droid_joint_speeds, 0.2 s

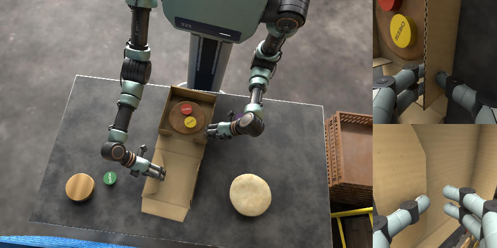R joints 31 -2 51 44 -81 -100, 581 -53 32, 5 71 -70, -9 70 71, 15, tips 0 -14 144, 12 17 147, -12 18 147. L joints -12 1 114 37 -98 -81, 351 103 53, 2 -59 -81, -3 81 -59, 0, tips 0 9 145, 12 -8 147, -12 -9 146. Torso joints 780. Base. Camera 781 82 1172, -37 -7 -93, -26 96 3

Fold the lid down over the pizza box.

[-0.05, 0.03, 0.20, 0.01, -0.13, 0.09, 0.74, 0.000, -0.012, 0.001, 0.000, 0.000, 0.000, 0.000, 0.000, 0.000, 0.00, 0.00, 0.00, -0.01, 0.00, 0.00, 1.00, 0.000, -0.014, -0.008, 0.000, 0.014, -0.006, 0.000, 0.016, -0.007, 0.000, 0.000, 0.000, 0.00]
